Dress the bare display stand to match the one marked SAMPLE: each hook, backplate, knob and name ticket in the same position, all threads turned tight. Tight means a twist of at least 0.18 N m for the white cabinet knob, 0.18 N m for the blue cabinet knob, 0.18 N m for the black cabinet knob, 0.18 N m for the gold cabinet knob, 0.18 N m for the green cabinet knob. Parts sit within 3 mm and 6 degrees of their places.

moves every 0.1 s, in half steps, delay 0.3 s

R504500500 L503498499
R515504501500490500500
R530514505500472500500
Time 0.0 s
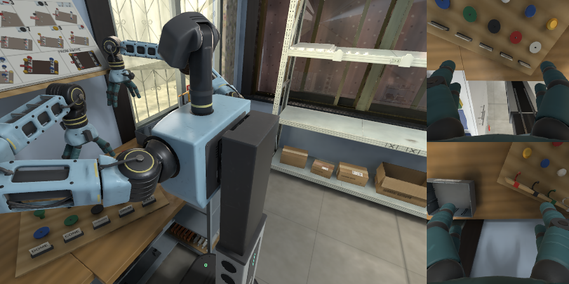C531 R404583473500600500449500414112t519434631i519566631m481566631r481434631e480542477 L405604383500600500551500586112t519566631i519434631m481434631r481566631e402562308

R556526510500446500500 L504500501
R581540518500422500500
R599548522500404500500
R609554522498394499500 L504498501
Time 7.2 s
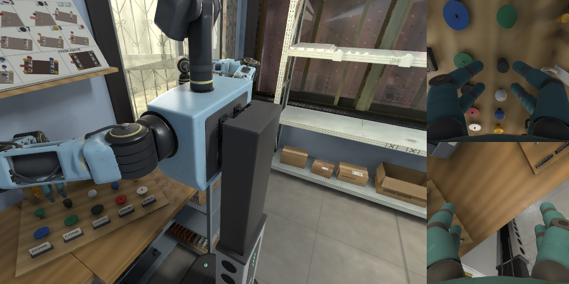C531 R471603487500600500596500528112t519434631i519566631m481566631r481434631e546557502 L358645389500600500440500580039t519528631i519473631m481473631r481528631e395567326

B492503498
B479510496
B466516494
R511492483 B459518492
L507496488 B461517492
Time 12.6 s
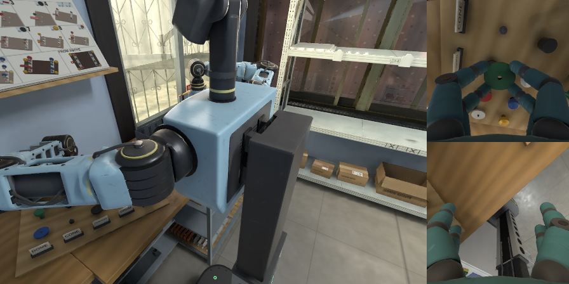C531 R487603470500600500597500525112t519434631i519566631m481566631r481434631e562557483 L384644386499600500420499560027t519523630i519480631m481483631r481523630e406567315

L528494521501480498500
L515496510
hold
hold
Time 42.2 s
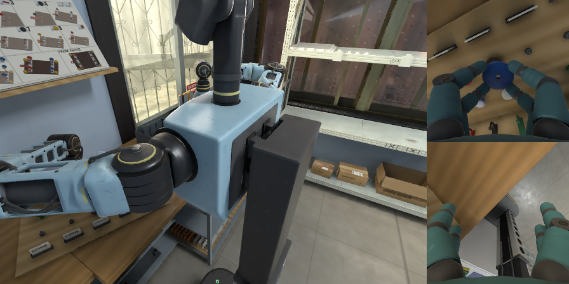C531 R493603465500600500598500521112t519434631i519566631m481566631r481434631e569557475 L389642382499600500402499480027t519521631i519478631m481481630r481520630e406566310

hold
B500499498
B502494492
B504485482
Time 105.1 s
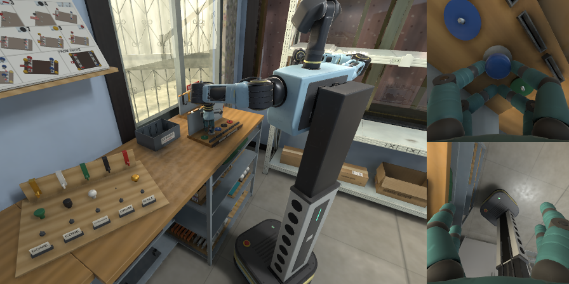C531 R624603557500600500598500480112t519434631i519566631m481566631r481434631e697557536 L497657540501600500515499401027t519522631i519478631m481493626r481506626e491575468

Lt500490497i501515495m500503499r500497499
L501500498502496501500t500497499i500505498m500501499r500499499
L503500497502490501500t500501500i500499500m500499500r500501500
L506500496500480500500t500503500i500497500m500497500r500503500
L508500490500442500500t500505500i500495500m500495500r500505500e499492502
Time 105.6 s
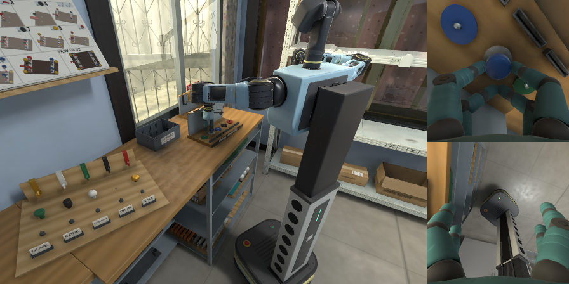C531 R624603557500600500598500480112t519434631i519566631m481566631r481434631e697557536 L497657540500600500510500400028t518522631i519478631m481493626r481506627e492575469

L511500487500400500500t500506500i500493500m500486503r500514503
L512498485500372500500t500503500i500497500m500485503r500515503
L512498485500364500500t501500500m500487503r500514503
L514498486500362500500i500501500m500492502r500509502
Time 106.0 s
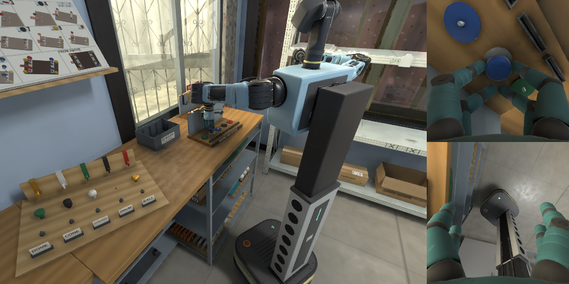C531 R624603557500600500598500480112t519434631i519566631m481566631r481434631e697557536 L498657540500600500524500403034t518525631i519475631m481491626r481509627e491575468

L515498489500360500500m500495501
L517500494500360500500t500499500m500497501r500503501
L516500497500360500500
L516500502500362500500
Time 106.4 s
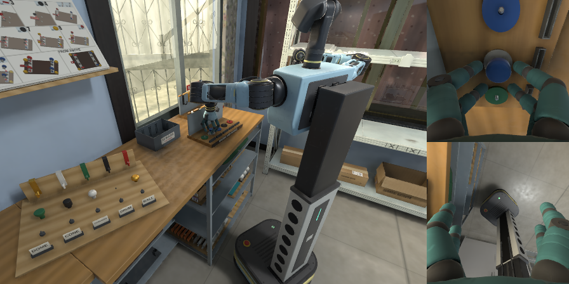C531 R624603557500600500598500480112t519434631i519566631m481566631r481434631e697557536 L500657538500600500587500451040t519528631i519472631m481476630r481524630e490574467

L516498504500362500500
L514498508500362500500e511498517
L511498511500360500500
L506498513502360501500
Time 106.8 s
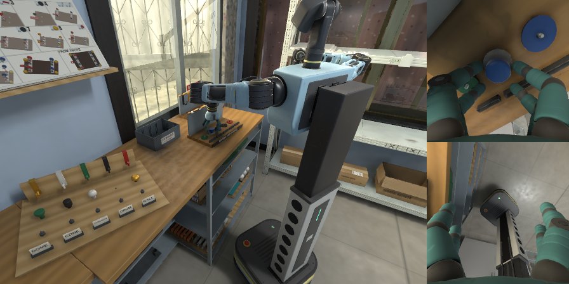C531 R624603557500600500598500480112t519434631i519566631m481566631r481434631e697557536 L503657538500600500593500536039t519527631i519472631m481473631r481527631e490575467

L503498514502360501500
L500500513500362500500
L498500512500362500500
L493500512500362500500
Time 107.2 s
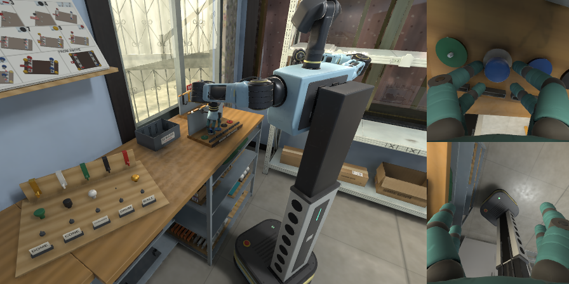C531 R624603557500600500598500480112t519434631i519566631m481566631r481434631e697557536 L505657540500600500533500595039t519527631i519472631m481473631r481527631e492574469

L489498511500360500500
L488498508500360500500
L488498504500360500500
L485500501500362500500
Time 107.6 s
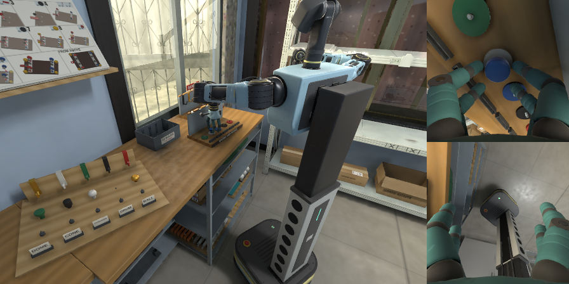C531 R624603557500600500598500480112t519434631i519566631m481566631r481434631e697557536 L505657543500600500449500586039t519527631i519472631m481473631r481527631e494576471

L484500498500362500500
L482500496500362500500
L484498492500360500500
L480498490500360500500e495494496
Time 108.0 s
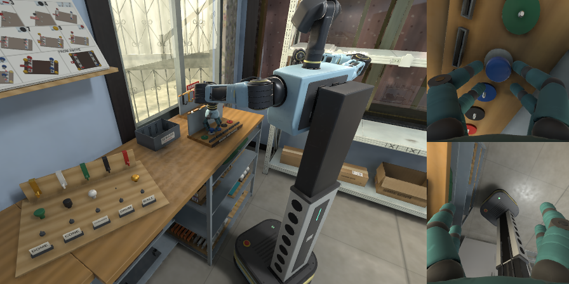C531 R624603557500600500598500480112t519434631i519566631m481566631r481434631e697557536 L503657544500600500401500516039t519527631i519472631m481473631r481527631e495577472

L480498490500370500500
L486498492499410502500
L494500493500456500500
hold
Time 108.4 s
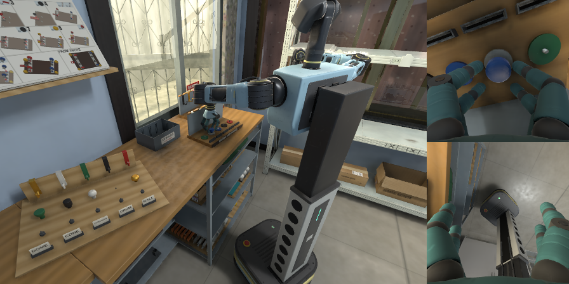C531 R624603557500600500598500480112t519434631i519566631m481566631r481434631e697557536 L499657544500600500424500434039t519527631i519472631m481473631r481527631e494577471

hold
hold
hold
hold
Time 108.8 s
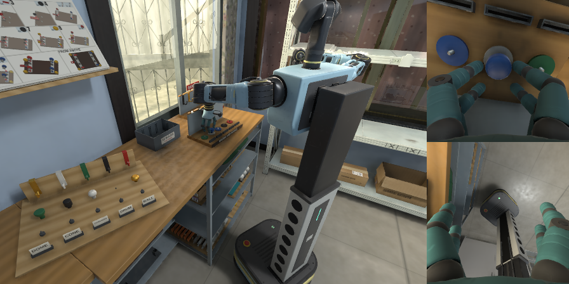C531 R624603557500600500598500480112t519434631i519566631m481566631r481434631e697557536 L498657543500600500456500410039t519527631i519473631m481473631r481527631e493576471

L500498496
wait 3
Lt500496500i500504500m500504500r500495500
hold
Lt500496500i500504500m500504500
Lt500496500i500504500m500504500r500495500
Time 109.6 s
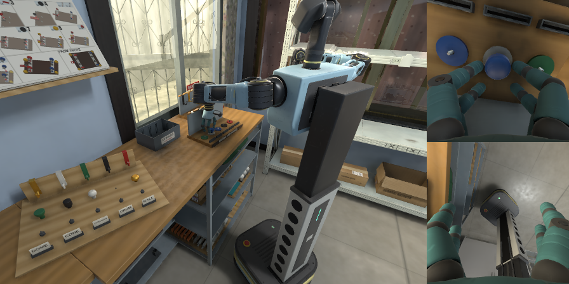C531 R624603557500600500598500480112t519434631i519566631m481566631r481434631e697557536 L498657543500600500456500410039t519527631i519473631m481473631r481527631e493576471

Lt500501500i500504500m500504500
Lt500497499i500505499m500504499r500495499
Lt500490497i500515496m500513496r500487496
Lt500483494i500523491m500521491r500479491
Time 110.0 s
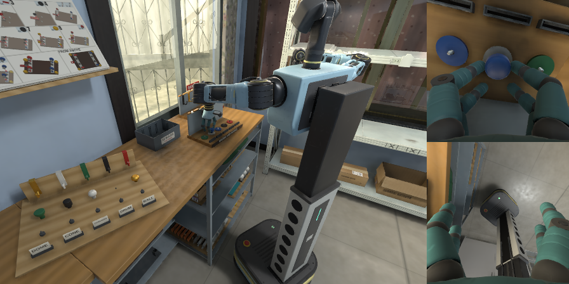C531 R624603557500600500598500480112t519434631i519566631m481566631r481434631e697557536 L498657543500600500456500410031t519523631i519476631m481478631r481522631e493576471

L501498498500508500500t500483494i500525490m500520491r500480490
L503498503500548500500t500482494i500527489m500515493r500485493
L509498510500594500500m500510496r500490495
L515500512500626500500
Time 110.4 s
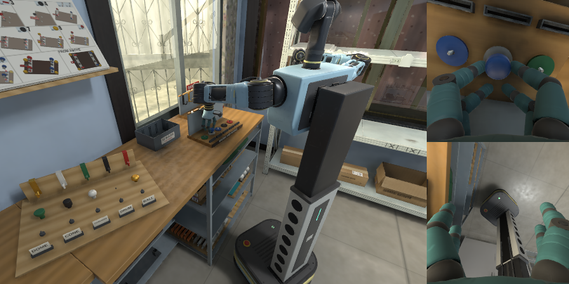C531 R624603557500600500598500480112t519434631i519566631m481566631r481434631e697557536 L498657543500600500456500410028t519522630i519478631m481489628r481510628e493576471

L520498510502638501500i500526489m500509496r500491496
L522498504502640501500t500484495i500525490m500508496r500492496
L523500500500642500500i500524491m500507497r500493497
L524500494500642500500t500485495i500523491m500506497
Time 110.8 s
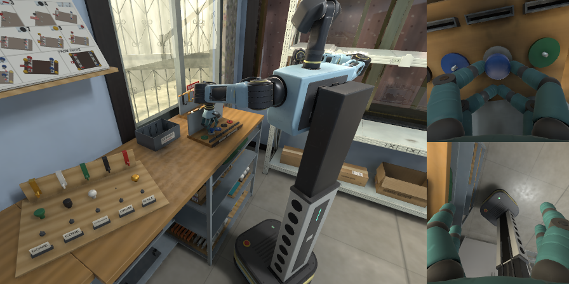C531 R624603557500600500598500480112t519434631i519566631m481566631r481434631e697557536 L499657545500600500420500440027t519521630i519478631m481494626r481505626e495576472

L523500489500640500500t500486496i500522492m500505498r500494498
L521500484500640500500t499487496i500521493m500504498r500495498
L516500480500640500500i500520493r500496498
L513500477500640500500i500519494m500503499
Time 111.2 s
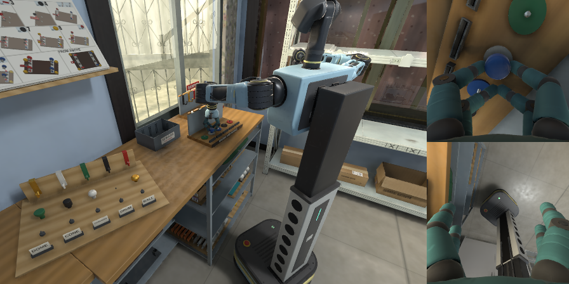C531 R624603557500600500598500480112t519434631i519566631m481566631r481434631e697557536 L503657545500600500403500524027t519521630i519478631m481494626r481506626e496577473

L509500476500640500500t500488497i500518494m500502499r500498499
L504500474500640500500i500517494
L499500474498640499500t500489497m500501499r500499499e489490489
L492500476498640499500i500516495m500501500
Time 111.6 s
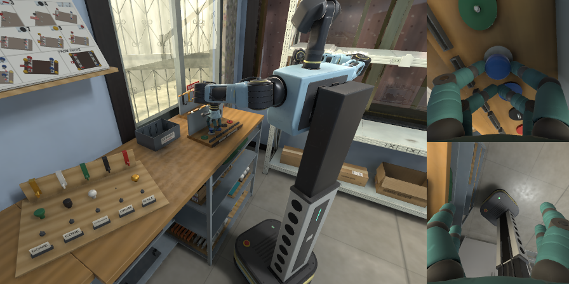C531 R624603557500600500598500480112t519434631i519566631m481566631r481434631e697557536 L506657543499600500456500590027t518522631i519478631m481493626r481506627e494576471

L489500477498640499500i500515495
L484500479501640498500t500490497r500499500
L480500484501642498500m500501500
L479500488498642499500i500516495
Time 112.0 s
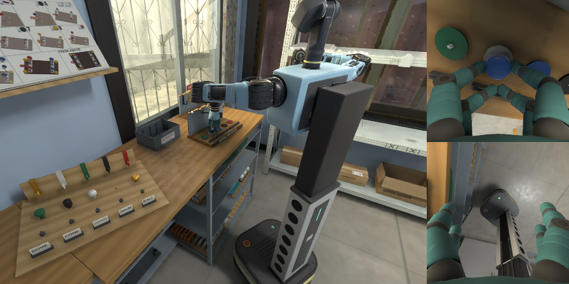C531 R624603557500600500598500480112t519434631i519566631m481566631r481434631e697557536 L506657539499600500542500591028t518522631i519478631m481493627r481506627e491574469

L478500492500640500500
L477500498500640500500
L478500502500640500500
L480500507499642502500i500515496m500500499r500500499
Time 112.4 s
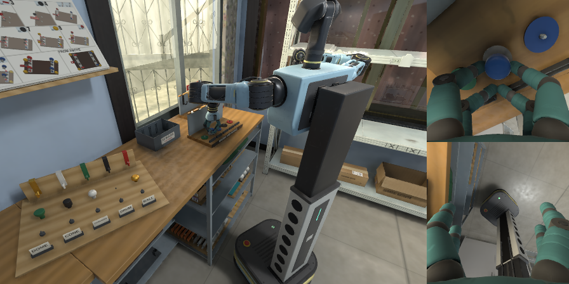C531 R624603557500600500598500480112t519434631i519566631m481566631r481434631e697557536 L503657536500600500597500526028t519522631i519478631m481492627r481507627e489574466

L482500513499642502500
L485500516500640500500t500491498i500514496m500499500r500501500
L489500517500632500500t500490498i500516495m500501500r500499500
L494500511500592500500t500489497i500518494m500503499r500497499
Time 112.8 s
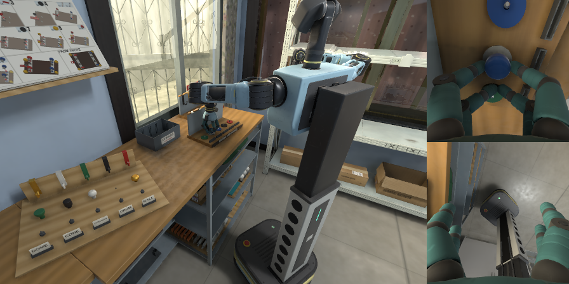C531 R624603557500600500598500480112t519434631i519566631m481566631r481434631e697557536 L499657537500600500581500442028t519521631i519478631m481492627r481507627e489574466

L498500506500546500500
Lt500490497i500516495m500501500r500499500
L499500497t500491497i500515495m500499500r500501500
Lt500492498i500513496m500498501r500502501
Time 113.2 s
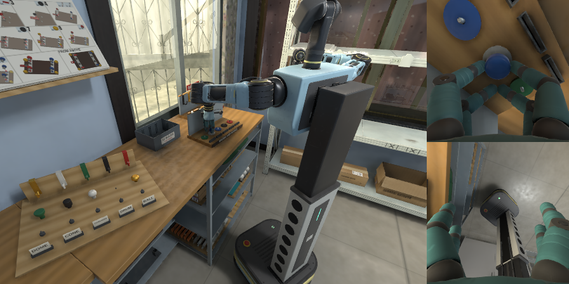C531 R624603557500600500598500480112t519434631i519566631m481566631r481434631e697557536 L497657540500600500516500401028t519521631i519478631m481492627r481507627e491575468

Lt500494498i500510497
L499500497502498501500t500498499i500503499m500501500r500499500
L499500497502496501500t500501500i500499500m500500499r500500499
L501500496500492500500t500503500i500497500m500498500r500502500e504494508
L504500495500480500500t500505500i500495500m500495500r500505500
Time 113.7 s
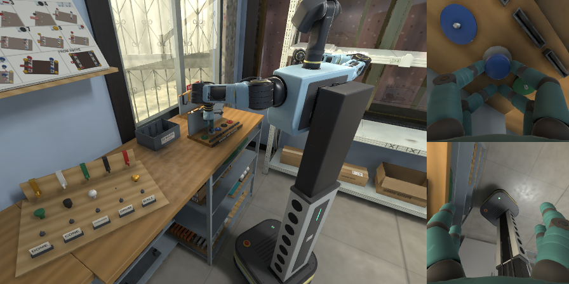C531 R624603557500600500598500480112t519434631i519566631m481566631r481434631e697557536 L497657540500600500510500401028t519522631i519477631m481491627r481508627e491575469

L507500492500442500500t500507500i500493500m500486503r500514503
L511500487500400500500t500503500i500497500m500486503r500515503
L515498484500372500500i500501500m500488503r500513503
L515498484500364500500t500498500i500502500m500492502r500508502
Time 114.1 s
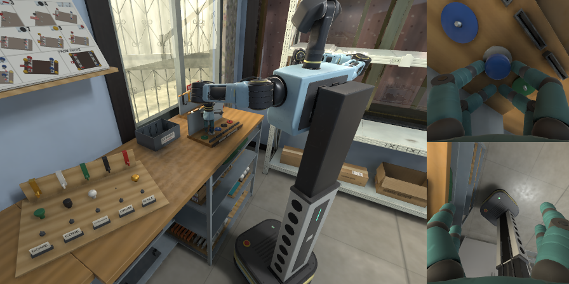C531 R624603557500600500598500480112t519434631i519566631m481566631r481434631e697557536 L497657540500600500516500401034t519525631i519475631m481490627r481509627e491574469

L514498486500362500500r500505501
L514500490500362500500
L515500493500360500500
L518500498500360500500m500499500
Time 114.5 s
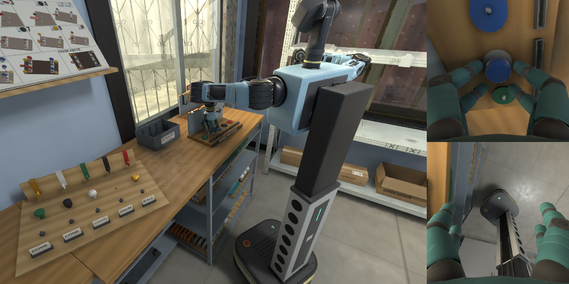C531 R624603557500600500598500480112t519434631i519566631m481566631r481434631e697557536 L500657538500600500576500435040t519528631i519472631m481476631r481524630e490574467

L516498502500362500500
L515498506502362501500e507498509
L512498507502362501500e509498516
L511498511500360500500
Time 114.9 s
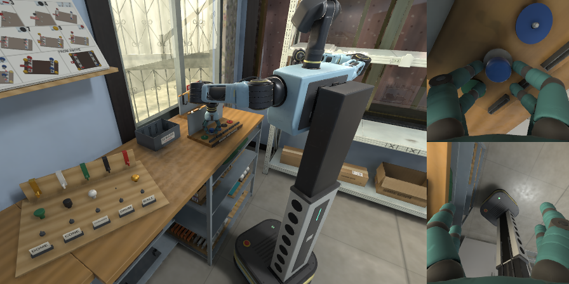C531 R624603557500600500598500480112t519434631i519566631m481566631r481434631e697557536 L502657537500600500599500516038t519527631i519473631m481474631r481526631e490574467

L508500512500360500500
L504500512500362500500
L500500513500362500500
L497498514500362500500
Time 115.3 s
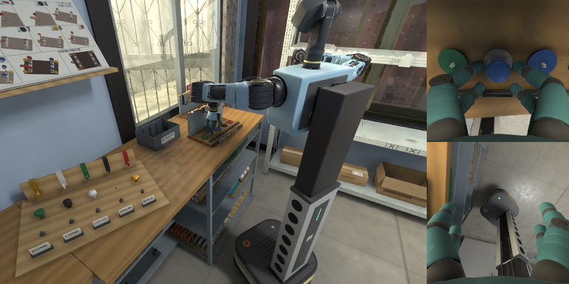C531 R624603557500600500598500480112t519434631i519566631m481566631r481434631e697557536 L505657539500600500552500585038t519527631i519473631m481473631r481526631e491574469

L493498512502360501500
L489498511502360501500
L488498508500362500500
L485498505500362500500
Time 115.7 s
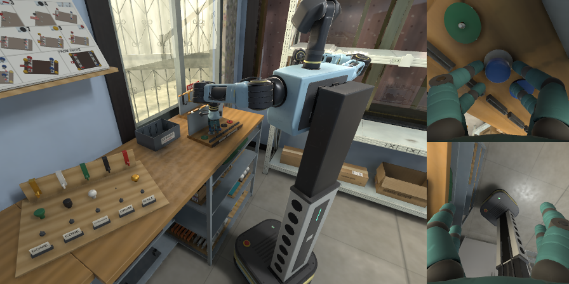C531 R624603557500600500598500480112t519434631i519566631m481566631r481434631e697558536 L505657542500600500468500595038t519527631i519473631m481473631r481526631e493576471

L485500501500362500500
L484500498500362500500
L485500494500362500500e500496500
L484498492500360500500
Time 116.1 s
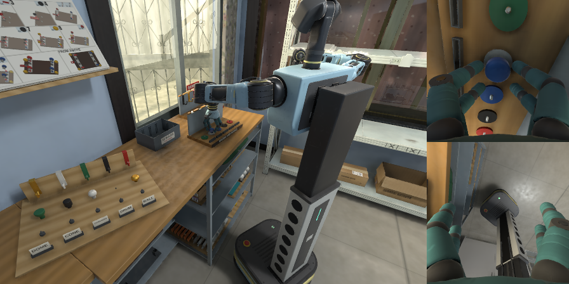C531 R624603557500600500598500480112t519434631i519566631m481566631r481434631e697558536 L503657544500600500407500537038t519527631i519473631m481473631r481526631e495576472

L480498490500360500500
L480498490500370500500
L486500492500410500500
hold
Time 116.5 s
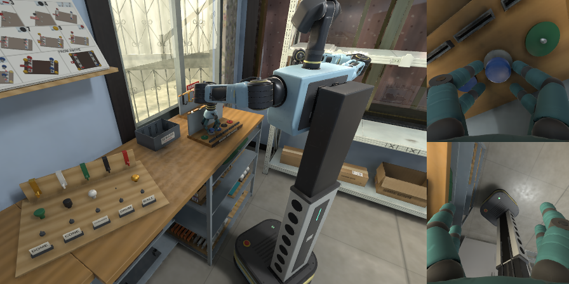C531 R624603557500600500598500480112t519434631i519566631m481566631r481434631e697557536 L500657544500600500412500453038t519527631i519473631m481473631r481526631e494576472

L498500495500486500500
hold
hold
Lt500495500i500505500m500505500r500496500
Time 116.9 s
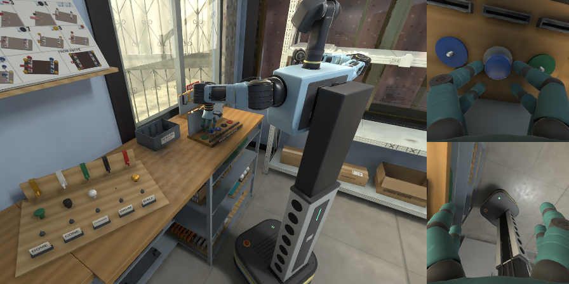C531 R624603557500600500598500480112t519434631i519566631m481566631r481434631e697557536 L498657543500600500455500411038t519527631i519473631m481473631r481526631e493576471

hold
L501498498t500495500i500505500m500505500r500496500
Lt500498500i500501500m500505500r500496500
Li500502499m500501500r500499500
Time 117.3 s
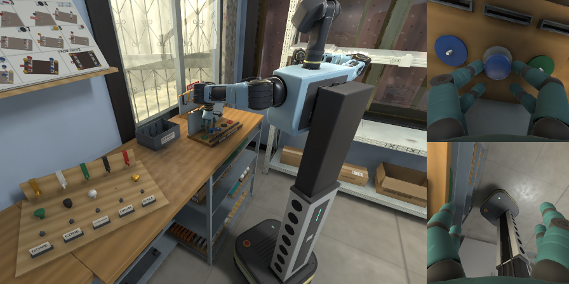C531 R624603557500600500598500480112t519434631i519566631m481566631r481434631e697557536 L497657543500600500456500410034t519524631i519475631m481475631r481525631e493576471

Lt500492498i500512497m500510497r500491498
Lt500486495i500522492m500518492r500482493
Lt500482493i500527489m500523489r500477490
L501498498502508501500m500517492r500483492
L505498504502550501500t500481493i500527489m500510496r500490496
